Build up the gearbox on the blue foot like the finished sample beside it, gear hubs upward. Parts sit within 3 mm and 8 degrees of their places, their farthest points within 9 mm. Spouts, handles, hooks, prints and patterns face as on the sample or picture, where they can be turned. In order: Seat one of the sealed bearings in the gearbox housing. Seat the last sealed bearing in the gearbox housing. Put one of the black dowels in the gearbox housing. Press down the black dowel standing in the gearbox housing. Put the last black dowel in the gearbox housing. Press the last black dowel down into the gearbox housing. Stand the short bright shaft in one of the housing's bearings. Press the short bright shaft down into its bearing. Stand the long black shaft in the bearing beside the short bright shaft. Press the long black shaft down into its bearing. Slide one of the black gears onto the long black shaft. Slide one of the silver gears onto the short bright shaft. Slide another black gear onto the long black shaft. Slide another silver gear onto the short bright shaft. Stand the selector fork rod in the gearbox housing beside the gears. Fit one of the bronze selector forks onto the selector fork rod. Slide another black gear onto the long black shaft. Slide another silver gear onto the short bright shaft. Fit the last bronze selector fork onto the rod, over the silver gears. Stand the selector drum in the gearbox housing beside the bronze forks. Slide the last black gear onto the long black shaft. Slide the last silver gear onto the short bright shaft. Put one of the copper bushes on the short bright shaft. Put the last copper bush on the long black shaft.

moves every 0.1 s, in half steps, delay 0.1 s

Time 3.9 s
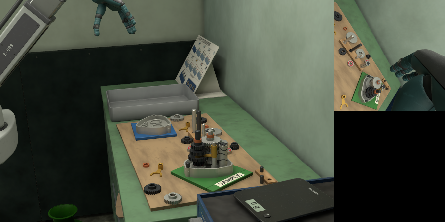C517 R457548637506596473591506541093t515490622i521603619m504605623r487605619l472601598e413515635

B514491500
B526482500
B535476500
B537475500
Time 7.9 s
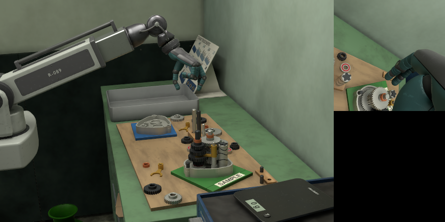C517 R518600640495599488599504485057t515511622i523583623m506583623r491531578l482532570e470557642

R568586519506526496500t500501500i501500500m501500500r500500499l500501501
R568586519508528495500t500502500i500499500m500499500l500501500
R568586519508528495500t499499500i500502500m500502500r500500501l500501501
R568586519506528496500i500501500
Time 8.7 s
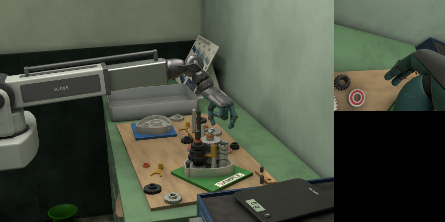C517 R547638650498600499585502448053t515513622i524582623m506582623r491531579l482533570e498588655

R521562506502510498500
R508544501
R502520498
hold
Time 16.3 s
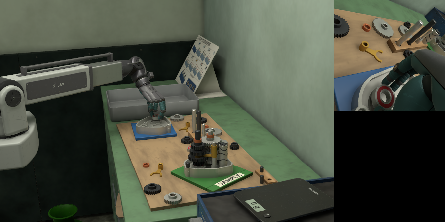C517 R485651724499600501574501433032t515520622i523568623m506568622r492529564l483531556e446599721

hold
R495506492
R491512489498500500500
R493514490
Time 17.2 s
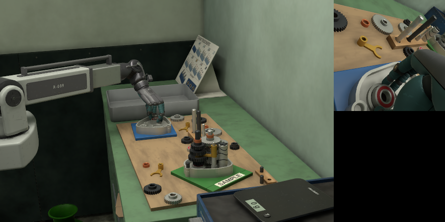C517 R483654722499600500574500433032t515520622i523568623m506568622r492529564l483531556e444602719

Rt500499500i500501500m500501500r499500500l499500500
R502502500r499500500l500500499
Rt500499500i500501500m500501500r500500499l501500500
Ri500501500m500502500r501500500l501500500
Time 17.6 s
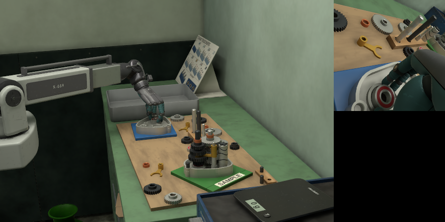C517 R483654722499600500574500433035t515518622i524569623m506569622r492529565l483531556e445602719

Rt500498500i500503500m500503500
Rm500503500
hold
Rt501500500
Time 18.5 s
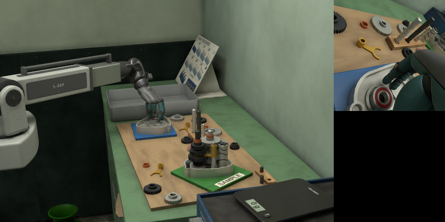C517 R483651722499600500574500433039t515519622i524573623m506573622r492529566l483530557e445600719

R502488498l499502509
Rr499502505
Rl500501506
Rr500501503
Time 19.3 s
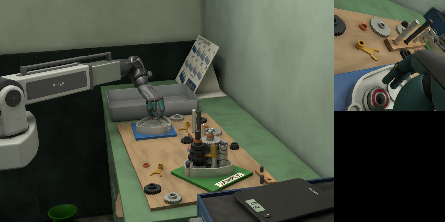C517 R483650723499600500574501433035t515522622i524571623m506573622r491531578l482532570e445598719

R502502498t500509500i500493500m500491500
R500504498502500502500t500503500m500496500
R500504500i500498500m500501500
R502506500t500505498i499496499m500498499r500500498l501500499
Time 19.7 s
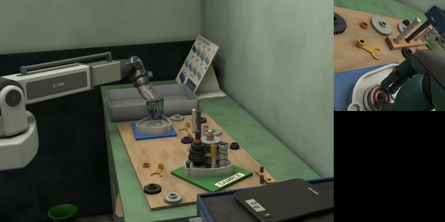C517 R483650723498600502574503433018t515531622i524564623m506564622r491531579l482532571e445598719

R502508500502500500500t500501500i500499500m500499500r500500499l500501500
R502510500t500501500i500498500m500500501l500501500
R502514500t501504499i500497500m500499500r500499498l500500499
R502520502t501508498i499495499m500496499r500499496l501499496
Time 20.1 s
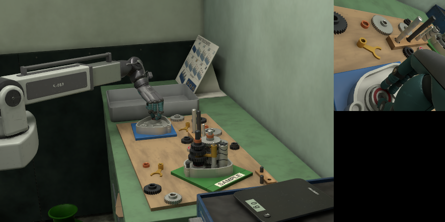C517 R483651723498600503574503433014t515533621i524562623m506564622r492531578l482533570e445599718

R502526500t501510497i499495499m500495498l502499496
R500532500r500499496l502500496
R498532502500500502500t500503499r500499496l502500496
R496528504t499490504i501507502m500502504r500501503l500500504
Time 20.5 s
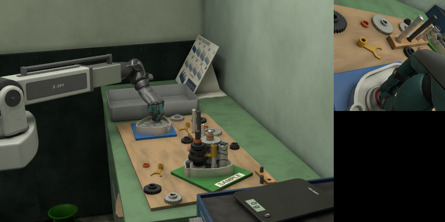C517 R483653722499600502574502433000t516543618i523556622m506560620r492530574l483532565e445601719

Ri501508502m500503504r500501503
Ri502510502l500500505
R494528506t499489504i501507501m501505505r500500502l500501502
R492526507t499487504i501502500l500501502
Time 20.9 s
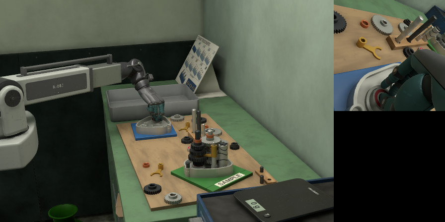C517 R484653722499600501574501433005t516541619i524564623m506559620r492531577l483531569e446601719

R494516506t499485504i500498500m501506506
R502502502500500500500t499484504m500507505
Rt499482504m500508505
Rt500483504i499499500
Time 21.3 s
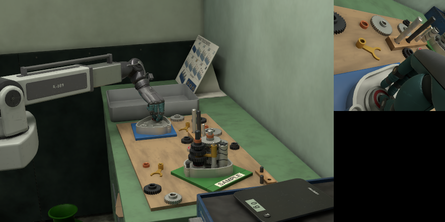C517 R484652722499600500574501433010t514538620i524564623m506563624r492531579l482532570e446601719

Rt501482504m500499499
Rt501481505m500497498
R500502502t501480505
R500494502t501479505m500498499
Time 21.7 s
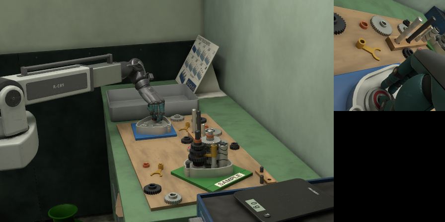C517 R484652722499600501574501433011t514537620i523563623m506564624r492531579l482532570e446601719

R500486502t502480504m500499499
R498480502t502481503
R500484500
R502492498t500505499
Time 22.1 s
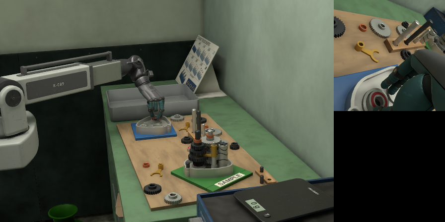C517 R484649722499600501574501433029t516518625i523563623m506562623r492531579l482532570e445598719

Rt499514498
Rt499515498
hold
Rt500504499
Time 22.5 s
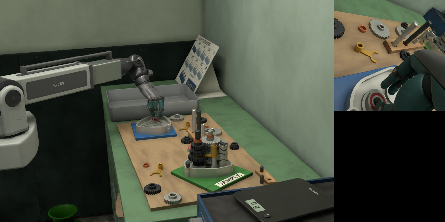C517 R484648722499600501574501433018t515530623i523563623m506562623r492531579l482532570e445597719

Rt500500499i500501500m500502500
Rt500495499i500505500m500506500
Rt500492500i501510500m500509500
Rt500489500i501513500m500511500
Rt500490500m500510500
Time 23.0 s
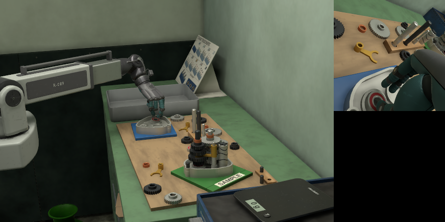C517 R484648722499600501574501433024t515528622i523567623m506567623r492531579l482532570e446597719

Ri500505500m500506500
hold
hold
hold
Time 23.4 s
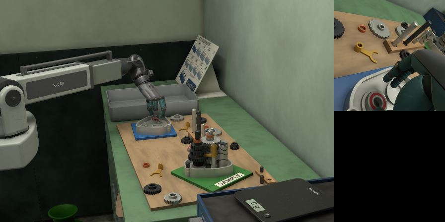C517 R484648722499600501574501433043t515518622i524577623m506577623r492531579l482532570e446597719

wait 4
R498506498
R496512498
R496516500
R500516500
R502516498
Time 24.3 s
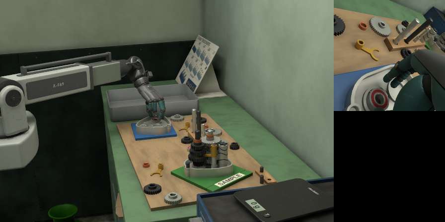C517 R483650722499600501574501433043t515518622i524577623m506577623r492531579l482532570e445599719

R502514498
R502510498
hold
hold
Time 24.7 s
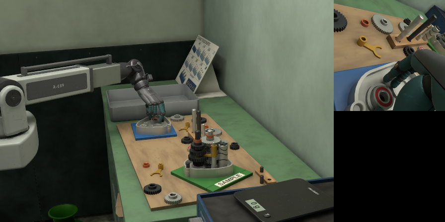C517 R483653722499600501574501433044t515518622i524577623m506577623r492531579l482532570e445601719

R502500498500500500500t500501500i500494500m500499500
Ri500492500m500495500
hold
Rm500495500
Rm500496500
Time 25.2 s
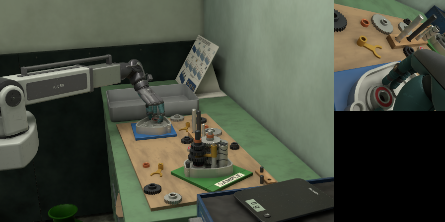C517 R483653722499600501574501433038t515518622i524570623m506573623r492531579l482532570e445601719

Rt500505499i499495499m500499499r500500498
Rt501510498i499493499m500498499r500499496l501500497
Rt501513498i499492499m500497499l501499496
Rt501512498i499493499r500499496
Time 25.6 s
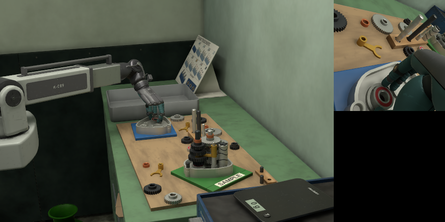C517 R483653722499600501574501433034t515520622i524567623m506570622r492531577l483532569e445601719

Rt501513497i499492498m500496499r500499496l501499496
Rt501513497i499491498r500499496l501499496
Rt501512498r500499496
Rt501510498i500496499m500499500r500499496l501500496
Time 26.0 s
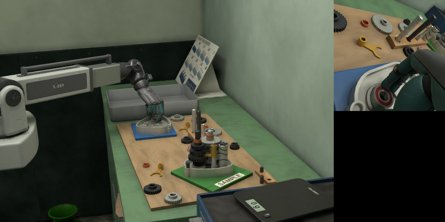C517 R483653722499600501574501433027t515521621i523562622m506566621r492529572l483531564e444601719

Rt501511498i500498500r500499496l501500497
R504496498t501512497i500497500m500498500r500499496l501500497
R504488498r500499496l500500497
R504490498t501513498i499494499m500497500r500500496
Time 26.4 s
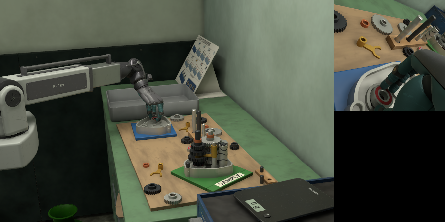C517 R483652722499600501574501433024t515524621i524561622m506565621r492528568l484530560e444601719

Rt501510498
Rt499501501i500510501m500505502r499502508l499501510
Rt499501501i501512501l499501510
Ri501510501m500505501
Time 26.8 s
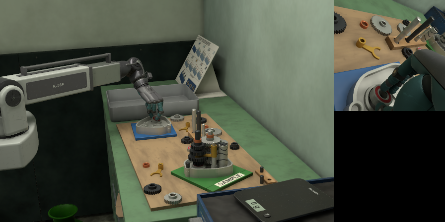C517 R483651722499600501574501433023t515525622i523561623m506565622r492529570l483530562e444600719

Rt500503500r500501503
Rt500504500r500501503l500501502
R502502500t500505500l500501502
R498504502t500505499r500501502l500501502
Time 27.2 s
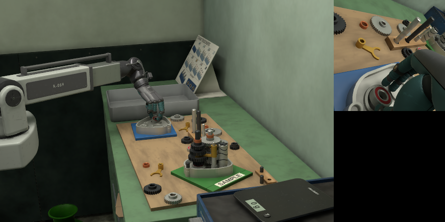C517 R483651722499600501574501433029t515524623i524568623m506569623r492530577l482532568e445600719

R496506502t500506499l500501503
R494502504
R496496504
R498486502t500502499
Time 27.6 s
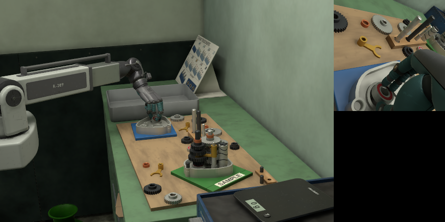C517 R482652723499600501574501433024t515529622i524568623m506569623r492531578l482533570e444600720

R500484500t500499500
R500490500t500497500
hold
hold
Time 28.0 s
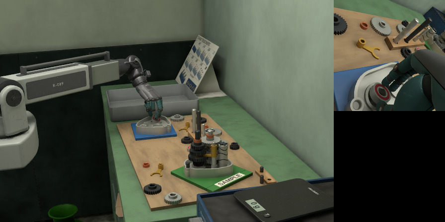C517 R481649724499600501574501433025t515528622i524568623m506569623r492531578l482533571e443598720

hold
R508494493t500503500i500497500m500498500
R511490489t500505500i500495500m500496500
R511494487i500495500m500496500
R511500487t500503500m500496500
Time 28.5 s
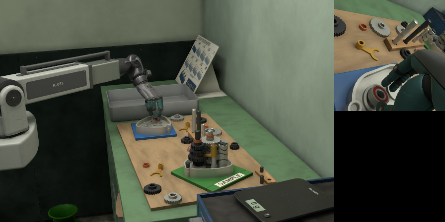C517 R482648723499600501574501433022t515529622i524566623m506567623r492531578l482533571e444597719

R509506491t501504499i500497500m500498500r500500499l501500500
R506508496t500501500i500499500
R502508500t500501500i500499500
R500506502i500501500m500499500
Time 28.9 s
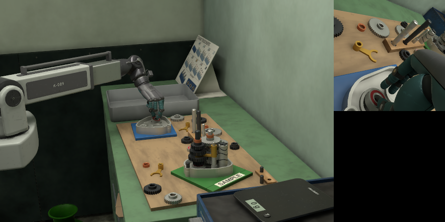C517 R484649721499600501574501433014t515533621i524562623m506563623r492531578l482532570e445598718

R500506502t500499500l500500501
R500506502t500498501
R500506502
R500506500t500497501
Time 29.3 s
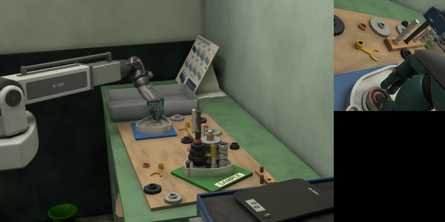C517 R483650722499600501574501433013t515534621i524562623m506563623r492531578l482532570e445599718

hold
hold
R502502500
R502502502t500501500
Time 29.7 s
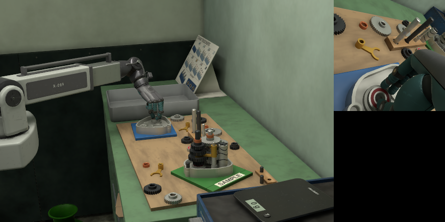C517 R483651722499600501574501433016t515532622i524562623m506563623r492531578l482532571e445599719

R502504504
hold
R502504502
Rm500498500
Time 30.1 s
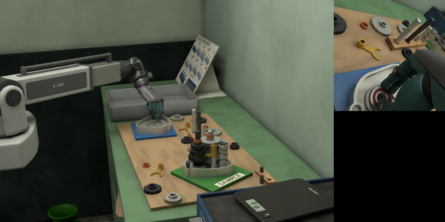C517 R483651723499600501574501433015t515533622i524563623m506564623r492531578l482532571e445600719

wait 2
R502506500
R502508500m500497500
hold
R500510502
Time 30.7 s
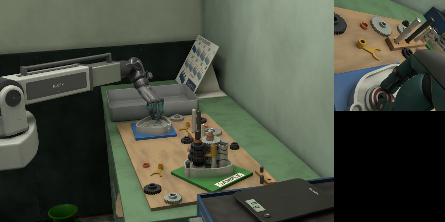C517 R483651723499600500574501433015t515533622i524563623m506564623r492531578l482532571e445600720

R500512502m500497500
R502510500m500497499
Rm500495498
Rt500499500
R502510500
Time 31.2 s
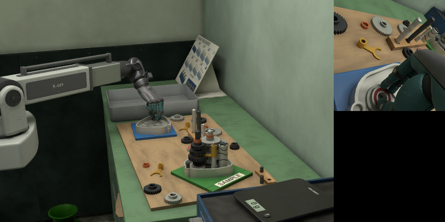C517 R483651723499600501574501433015t515533622i524563623m506564624r492531578l482532571e445600720

R502514500t500498500m500495498
R500520500t500499501m500495498
R500524500m500494498
R500526502t500498501i500498500m500495499
Rt500503499i499496499m500495498r500499498l501500499
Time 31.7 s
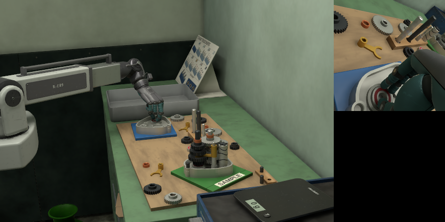C517 R483652723499600501574501433015t515533621i524563623m506565623r492531578l482532571e445601719

Rt501507498i499494498m500493497r500499496l501499496
Rt501509498i499494499m500492497l502499496
Rr500499496l502499496
R498520502r500499496l502500496
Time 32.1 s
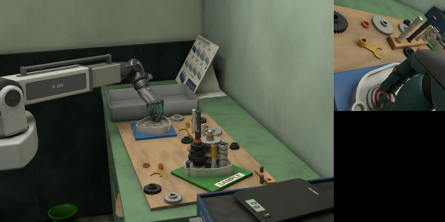C517 R483653723500600501574501433009t515537619i523559622m506564622r492531575l482531567e445601720

R498508502r500499496l501499496
R498496502t499491503i501506501m500500502r499501503l499502506
R498490502i501507501m500501502r499501503
Ri501507501l499502507
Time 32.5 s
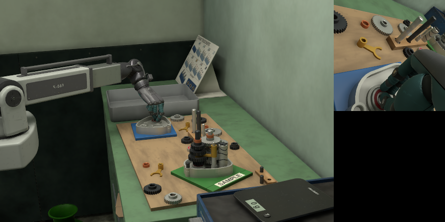C517 R483653723500600500574500433004t516541619i523558622m506563622r492530573l483531564e445601720

R502496498i500502500r500501502l500501502
Rl500500502
R502496498
R502488498i500499500
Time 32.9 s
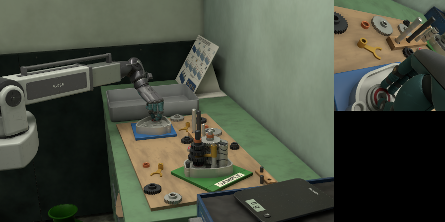C517 R483652723499600501574501433015t515533622i524563623m506563623r491532578l482532570e445600720

R502480498
R502476496
R502482496
R504492498
